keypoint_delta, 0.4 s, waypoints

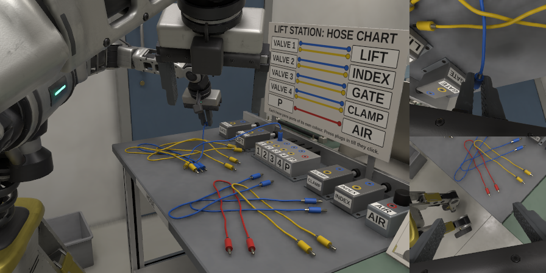R 12 112 472, 4 85 52, 99 5 -16, 100. L 6 353 1152, 15 88 44, -94 0 33, 12. Base. Camera 431, 0 33 94, 100 0 0

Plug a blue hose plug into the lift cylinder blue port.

R500500500 L503471499535493503505498498
